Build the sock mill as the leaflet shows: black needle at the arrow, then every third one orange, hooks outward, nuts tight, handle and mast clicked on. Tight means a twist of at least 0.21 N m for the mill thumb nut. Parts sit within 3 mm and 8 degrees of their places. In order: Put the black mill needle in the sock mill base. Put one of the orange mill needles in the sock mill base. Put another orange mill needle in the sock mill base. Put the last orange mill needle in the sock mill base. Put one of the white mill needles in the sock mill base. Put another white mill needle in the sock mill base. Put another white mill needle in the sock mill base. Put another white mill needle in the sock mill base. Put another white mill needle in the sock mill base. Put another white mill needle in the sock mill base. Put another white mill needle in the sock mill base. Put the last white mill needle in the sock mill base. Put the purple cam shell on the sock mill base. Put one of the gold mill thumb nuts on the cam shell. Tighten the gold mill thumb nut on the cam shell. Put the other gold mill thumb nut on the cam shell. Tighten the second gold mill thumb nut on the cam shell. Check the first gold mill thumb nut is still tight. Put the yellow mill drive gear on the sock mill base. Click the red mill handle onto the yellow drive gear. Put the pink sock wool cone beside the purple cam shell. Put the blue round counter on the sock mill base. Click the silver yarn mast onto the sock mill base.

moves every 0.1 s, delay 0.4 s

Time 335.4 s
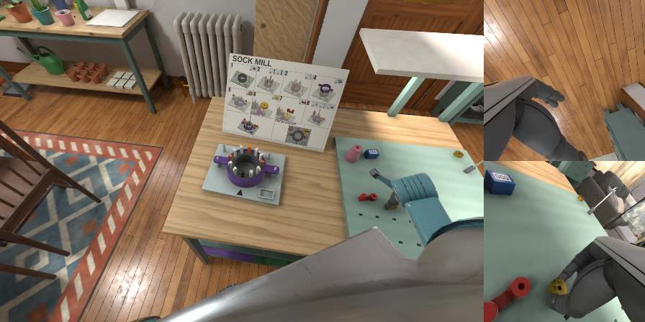C554 R619653320500600500593500537012t515526624i516562625m506544566e593601237 L437697128515524404518404478096t515512623i521394624m504394625e442591158 E479554

R443481516499485500500e496506520
R442486517500482500500e495507522
R442489518500480500500e494506523
R441491517500479501500e493506526
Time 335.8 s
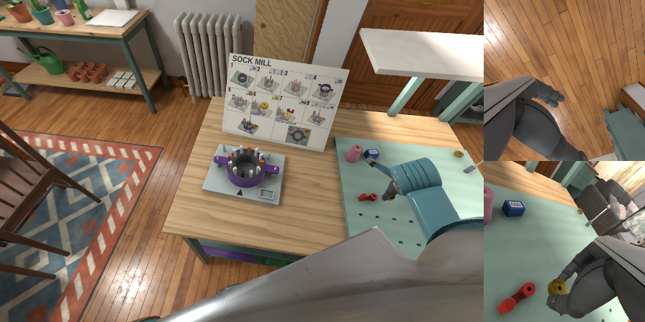C554 R608640323500600500590500543012t515526624i516562625m506544564e594601239 L437697128515524404518404478096t515512623i521394624m504394625e442591158 E479554

R441493517499479501500
R441494517500479501500
R440494518500478501500
R440494517500478501500
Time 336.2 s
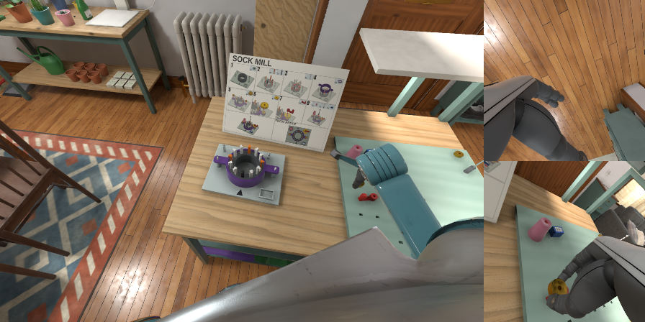C554 R583633330501600500577499564012t515526624i516562625m506545562e592603248 L438697128515524404518404478096t515512623i521394624m504394625e442591158 E479554

R440494517500478501500
R440494518500478501500
R440494518499478501500
R441495517500478501500e474498532
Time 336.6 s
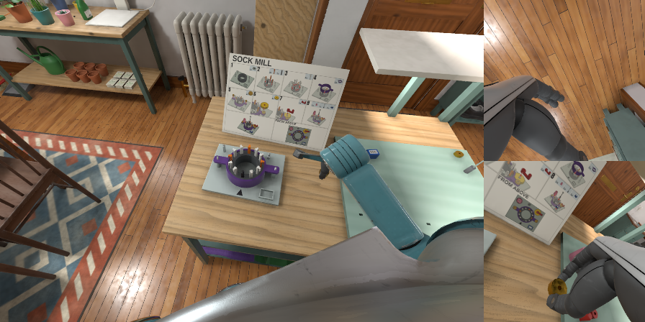C554 R558630337501600500553500585012t515526624i516562625m506545562e586606261 L438697127515524404518404478096t515512623i521394624m504394625e442591158 E479554

R441495517500479501500e474496530
R440496517500479501500
R439498517500479501500
R440501517500481501500
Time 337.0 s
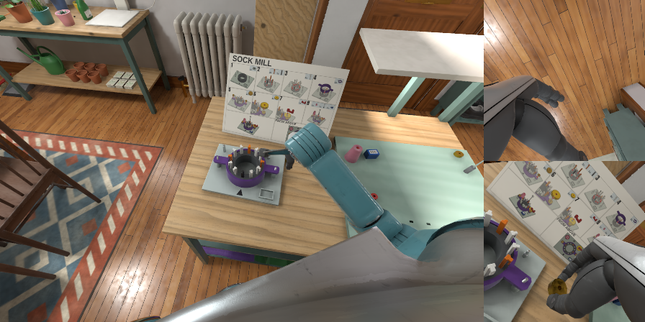C554 R532627345501600499523500597012t515526624i516562625m506545562e575608275 L437697128515524404518404478096t515512623i521394624m504394625e442591158 E479554

R441505517500484501500e468488525
R443510517500487501500t502513497i501489497e473483528
R452518514500491501500e480483525
R464524511500495502500e483489514
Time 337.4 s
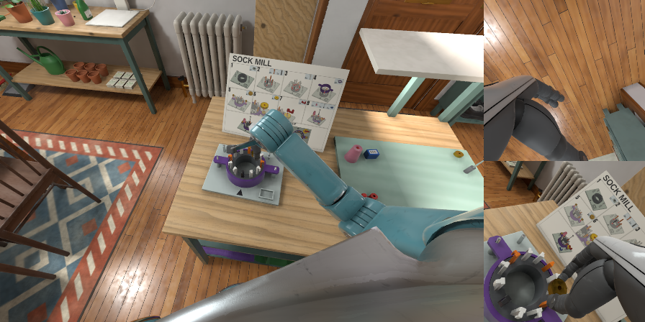C554 R506626352501600500492500600012t515526624i516562625m506545562e562605287 L437697128515524404518404478096t515512623i521394624m504394625e442591158 E479554

R480526506500498502500
R492524502500499501500
R499516500
R500506500
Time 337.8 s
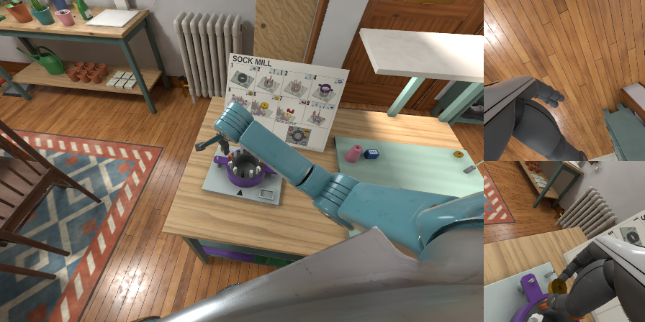C554 R483630359502600500472501596012t516527624i515563625m506545562e550599299 L438697128515524404518404478096t515512623i521394624m504394625e442591158 E479554

R500501500500500501500
hold
hold
hold
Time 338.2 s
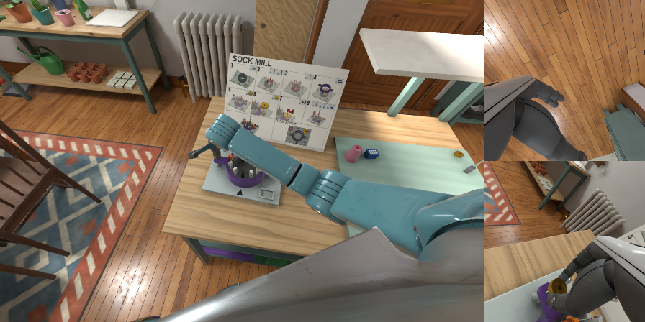C554 R477639360501600500470501595012t516527624i515563625m506545562e547598299 L438697128515524404518404478096t515512623i521394624m504394625e442591158 E479554

R500499501499500501500
R500500501
hold
R500502500
R500503500
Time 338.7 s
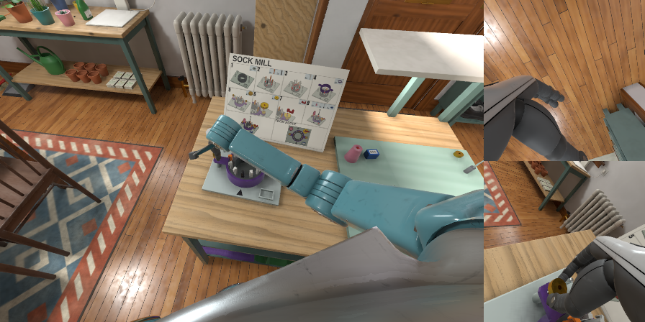C554 R477640360500600500470500595012t516527624i515563625m506545562e547599299 L438697128515524404518404478096t515512623i521394624m504394625e442591158 E479554

R500503500
R500503500
R500505499
R500506499
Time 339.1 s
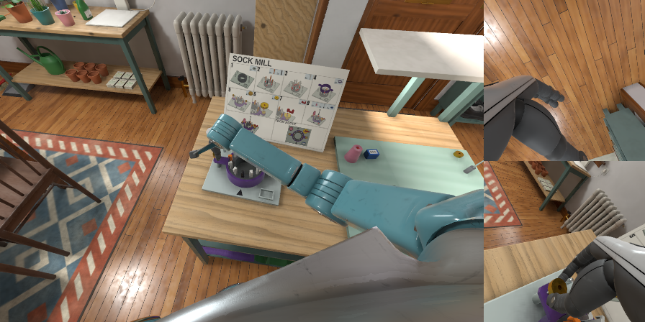C554 R477640360500600499470501595012t516527624i515563625m506545562e547599299 L438697128515524404518404478096t515512623i521394624m504394625e442591158 E479554

R500504500
R500503500
hold
hold
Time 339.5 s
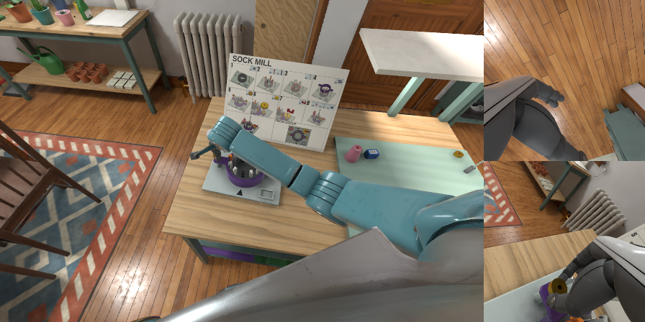C554 R477642360500600499470501595012t516527624i515563625m506545562e547599298 L437697128515524404518404478096t515512623i521394624m504394625e442591158 E479554

hold
Rt500504499i500497499m500500501
Rt500496500i500504500m500500502
Rt499495500i502504500m500500503
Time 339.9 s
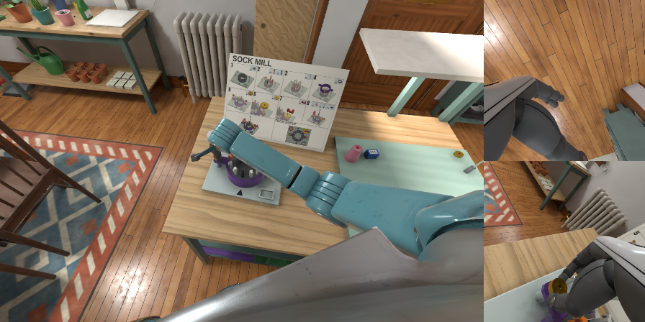C554 R477643360500600499470501595011t516528624i515563626m506545562e547599298 L438697128515524404518404478096t515512623i521394624m504394625e442591158 E479554

Rt493497500i507502500m500500503
Rt487502500i512498500
Rt485506500i514494500m500500502
Rt489508500i510493500
Rt497508500i503492499m500500502
Rt504510499i496491498
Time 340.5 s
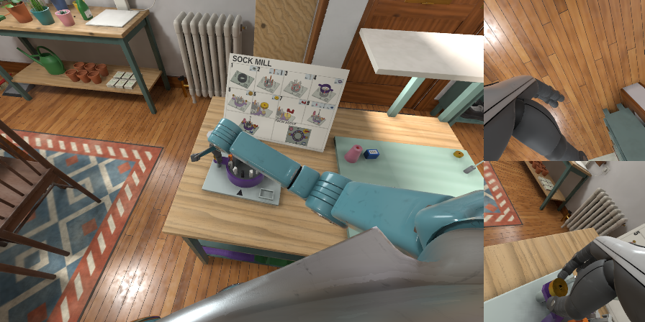C554 R477643360500600499470501595017t512524624i519567626m506545566e547599298 L438697128515524404518404478096t515512623i521394624m504394625e442591158 E479554

Rt508510499i494490498
Rt508506500i495493499
Rt508505500
R500500500t509505499i495494497
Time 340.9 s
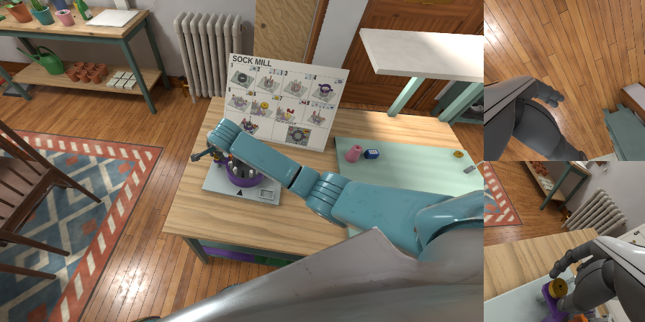C554 R477643360500600499470501595005t500532624i531559625m506544568e547599298 L438697128515524404518404478096t515512623i521394624m504394625e442591158 E479554

Rt510505499i494495497m500500501
Rt511505498i493495497
Rt511506498i493494497
Rt511507498i494493497
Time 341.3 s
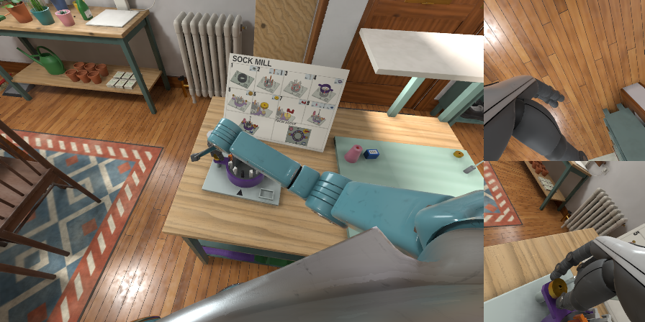C554 R477643360500600499470501595004t502532625i528558626m506545568e547599298 L437697128515524404518404478096t515512623i521394624m504394625e442591158 E479554

Rt510509498i495492497
Rt509509498
Rt504499500i497500500
Rt503496500i499503500
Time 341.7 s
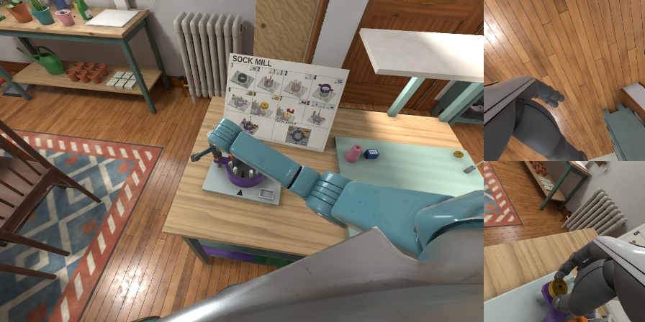C554 R477643360500600499470501595010t508528624i521563626m506545569e547599298 L438697128515524404518404478096t515512623i521394624m504394625e442591158 E479554

Rt501496500i500504500
Rt496497500i505502500
Rt489501500i510499500
Rt485505500i514495500
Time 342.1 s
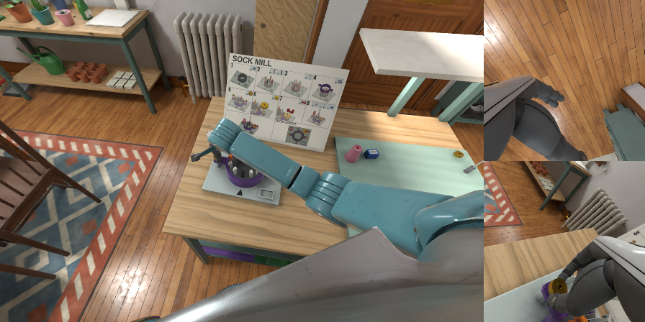C554 R477643360500600499470501595013t515526625i515565626m506545569e547599298 L438697128515524404518404478096t515512623i521394624m504394625e442591158 E479554

Rt486507499i512493499
Rt494508499i506492499
Rt502510499i499491498
Rt507511499i494490498
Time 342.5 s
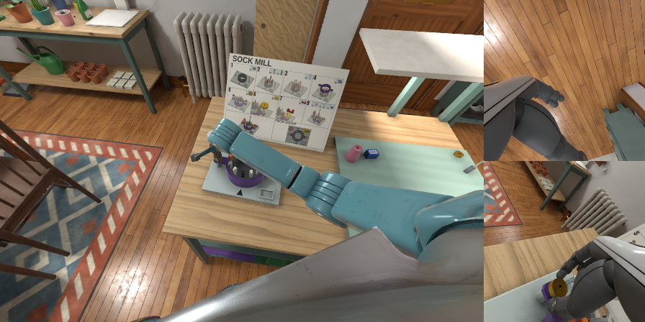C554 R477643360500600499470501595017t509524625i522567626m506545569e547599298 L437697128515524404518404478096t515512623i521394624m504394625e442591158 E479554

Rt508507500
Rt508506500
Rt508505499i495494498
Rt509505499i494494498
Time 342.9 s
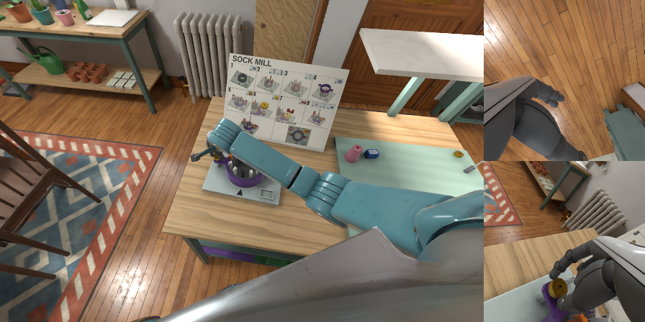C554 R477643360500600499470501595004t501533624i530558625m506545569e547599298 L437697128515524404518404478096t515512623i521394624m504394625e442591158 E479554

Rt511505499i494495498
Rt511506498i493494497
Rt512507498i494493497
Rt511508498i494492497
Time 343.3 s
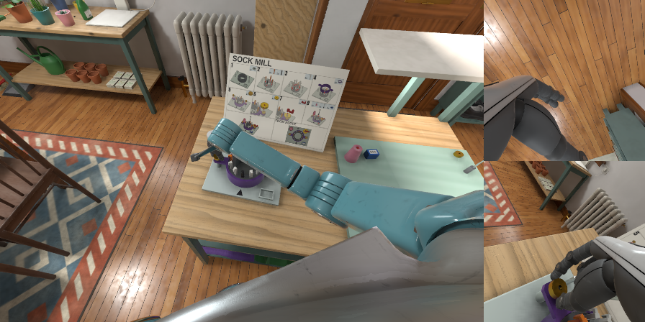C554 R477643360500600499470501595005t503532624i527559626m506545569e547599298 L437697128515524404518404478096t515512623i521394624m504394625e442591158 E479554

Ri496491497
Rt505500500i496500500
Rt503498500i498502500
Rt502496500i499504500
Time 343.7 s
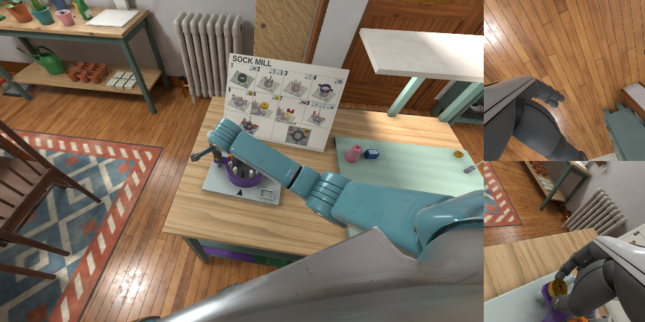C554 R477643360500600499470501595011t510528624i520563626m506545569e547599298 L438697128515524404518404478096t515512623i521394624m504394625e442591158 E479554

Rt498497499i502503499
Rt492499499i508500499
Rt486503500i513496500
Rt485507500i514493500
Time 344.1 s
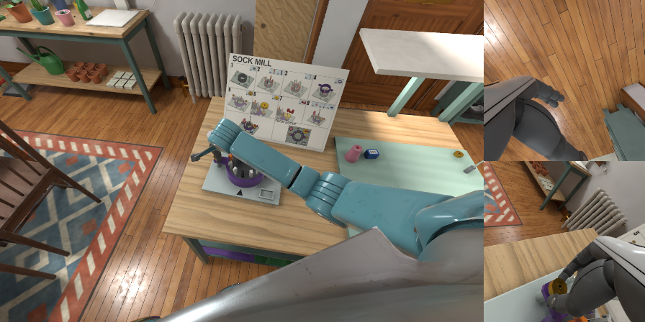C554 R477643360500600499470501595014t515526625i515566626m506545569e547599298 L438697128515524404518404478096t515512623i521394624m504394625e442591158 E479554

Rt491508500i509493500
Rt499509500i501492499
Rt506510499i496490498
Rt508510499i494490498
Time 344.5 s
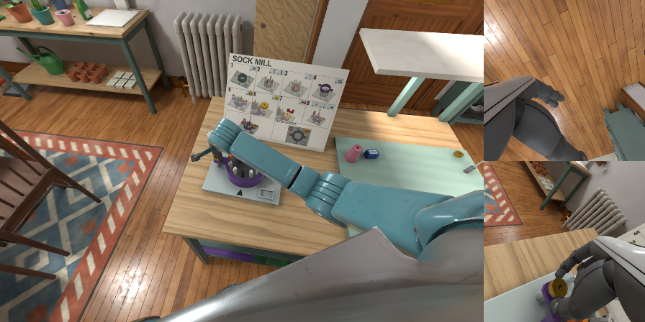C554 R477643360500600499470501595015t505525624i525566626m506545569e547599298 L437697128515524404518404478096t515512623i521394624m504394625e442591158 E479554

Rt508506499i495493498
Rt508505500i495494498
Rt509505499i494494497
Rt510505499i494494497
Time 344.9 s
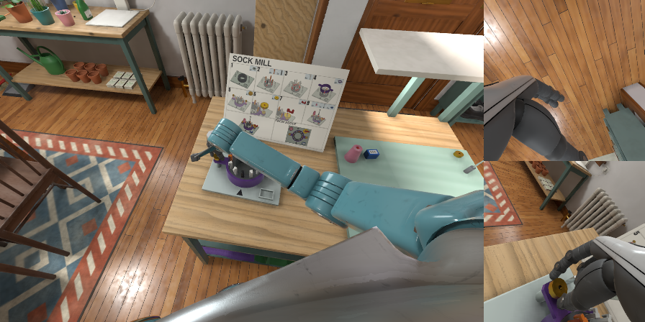C554 R477643360500600499470501595003t501533624i530558625m506545569e547599298 L438697128515524404518404478096t515512623i521394624m504394625e442591158 E479554

Rt511506498i493494497
Rt512506498i494493497
Rt512508498i494492497
Ri495491498
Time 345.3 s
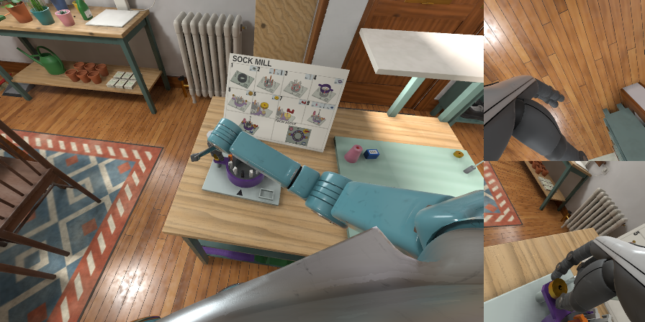C554 R477643360500600499470501595006t503531624i526560626m506545569e547599298 L438697128515524404518404478096t515512623i521394624m504394625e442591158 E479554

Rt508510498
Rt504499500i498501500
Rt502496499i499503499
Rt500496499i500503499
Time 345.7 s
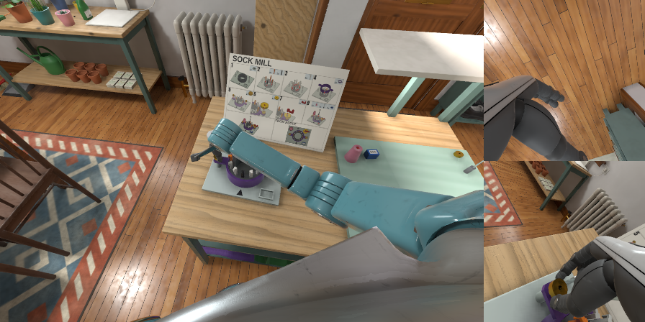C554 R477643360500600499470501595012t511527625i519564626m506545569e547599298 L438697128515524404518404478096t515512623i521394624m504394625e442591158 E479554

Rt494498499i505502499
Rt488501500i511498500
Rt485506500i514495500
Rt488508500i511492500
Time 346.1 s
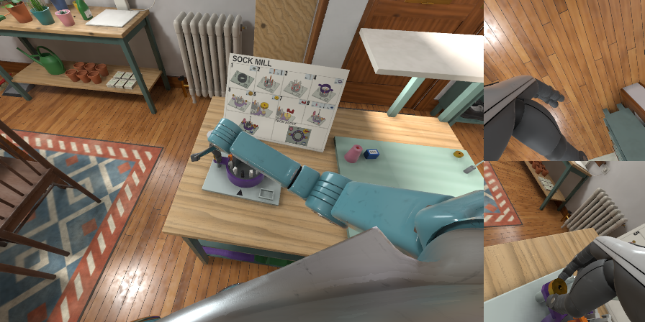C554 R477643360500600499470501595015t515525624i515566626m506545569e547599298 L438697128515524404518404478096t515512623i521394624m504394625e442591158 E479554

Rt496508500i505492499
Rt503509500i498491499
Rt508510500i495490498
Rt509506500i495493498
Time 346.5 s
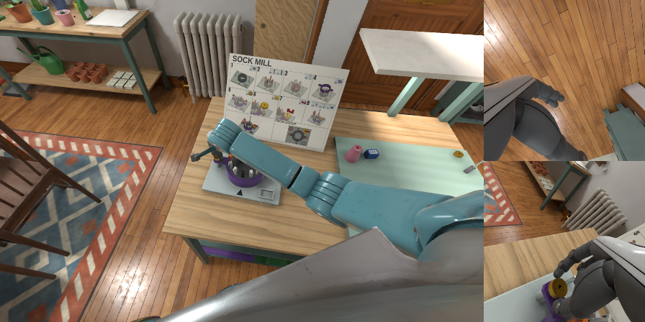C554 R477643360500600499470501595013t502526624i528564626m506545569e547599298 L437697128515524404518404478096t515512623i521394624m504394625e442591158 E479554

Ri495493498
Rt508505499i494494498
Rt509505499i494494498
Rt511505498i494494497
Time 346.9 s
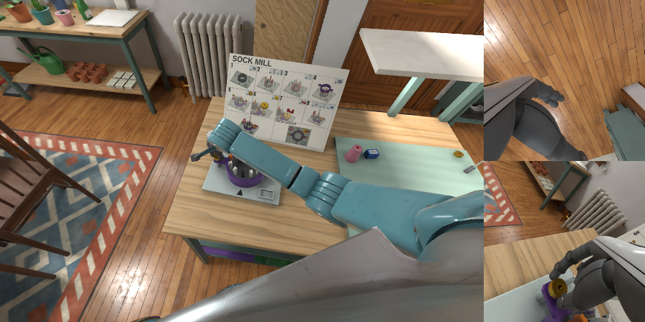C554 R477643360500600499470501595003t501533625i529558626m506545569e547599298 L438697128515524404518404478096t515512623i521394624m504394625e442591158 E479554

Rt512506498i494494497
Rt512507498i493493497
Rt511508498i494492497
Rt509509498i495491497
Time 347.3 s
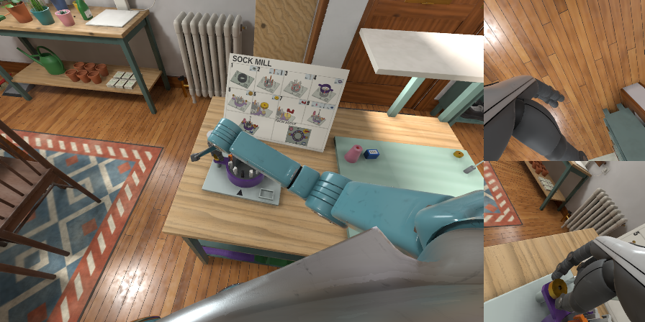C554 R477643360500600499470501595007t504531624i526560626m506545569e547599298 L438697128515524404518404478096t515512623i521394624m504394625e442591158 E479554

Rt505500500i497500500
Rt502497500i498502500
Rt501496500i500503500
Rt496497499i503502499
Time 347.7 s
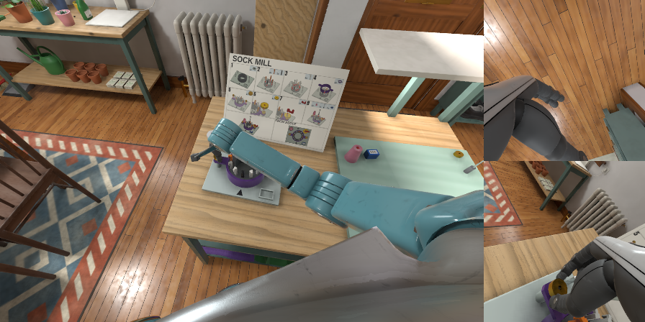C554 R477643360500600499470501595012t512527625i517564626m506545569e547599298 L438697128515524404518404478096t515512623i521394624m504394625e442591158 E479554

Rt490500499i509500499
Rt486504500i514496500
Rt486507500i513493500
Rt492508500i507492500
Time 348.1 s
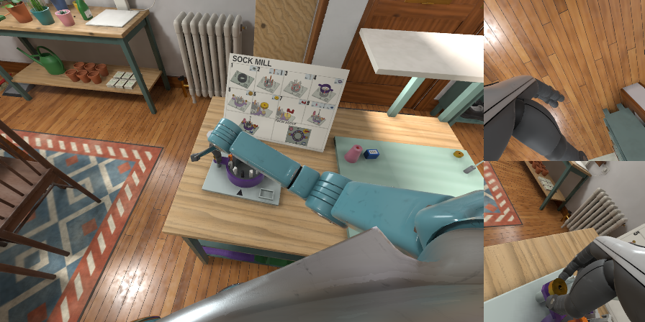C554 R477643360500600499470501595017t516524625i515567626m506545569e547599298 L438697128515524404518404478096t515512623i521394624m504394625e442591158 E479554

Rt500510500i500491499
Rt506511499i495490498
Rt508510499i494490497
Rt509506500i495493498
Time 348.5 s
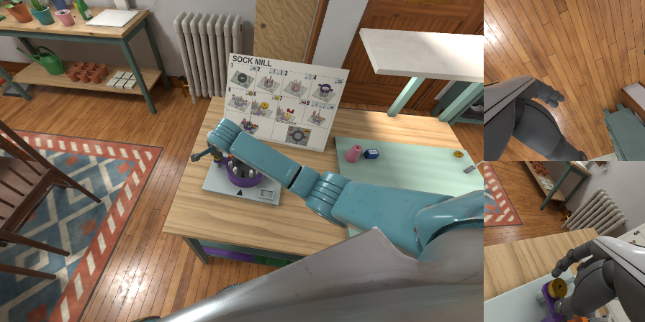C554 R477643360500600499470501595011t500528624i530563626m506545569e547599298 L438697128515524404518404478096t515512623i521394624m504394625e442591158 E479554

Ri495494498
Rt510505499i495494497
Rt511505498i494494497
Rt512506498i493494497
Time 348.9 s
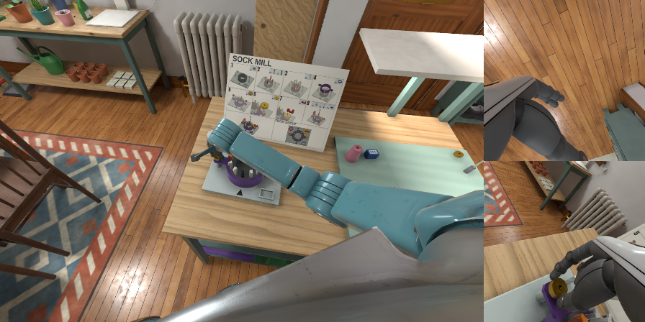C554 R477643360500600499470501595003t501533624i529558626m506545569e547599298 L438697128515524404518404478096t515512623i521394624m504394625e442591158 E479554

Rt512507498i493493497
R500500500t510508498i493492497
Rt509510497i495491497
hold
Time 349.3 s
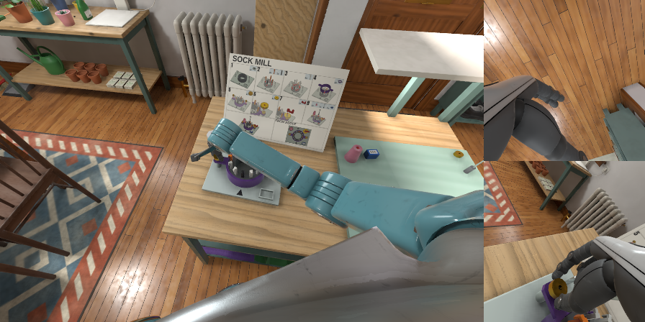C554 R477643360500600499470501595008t505529624i525561626m506545569e547599298 L438697128515524404518404478096t515512623i521394624m504394625e442591158 E479554

Rt502499500i498502500
Rt501496500i500504500
Rt499496500i502504500
Rt494498500i507501500
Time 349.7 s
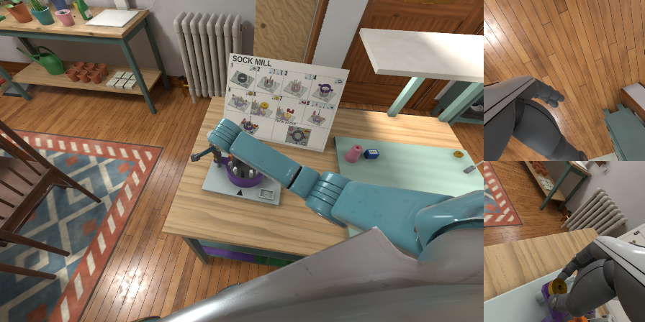C554 R477643360500600499470501595012t514527625i516564626m506545569e547599298 L437697128515524404518404478096t515512623i521394624m504394625e442591158 E479554

Rt487502500i512497500
Rt485506500i514494500
Rt489508500i510493500
Rt497509499i503492499
